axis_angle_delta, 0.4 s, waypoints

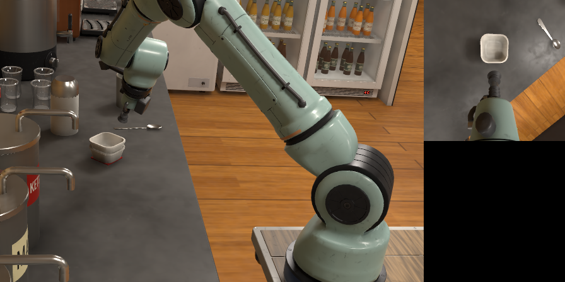R 607 -603 127, 21 -34 -91, -46 -86 21, 40. Camera 685 770 735, -19 -88 -42, -98 16 11

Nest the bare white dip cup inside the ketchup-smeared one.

position: -0.6 1.0 1.0; rotation: -0.77 -0.64 -0.02 2.0
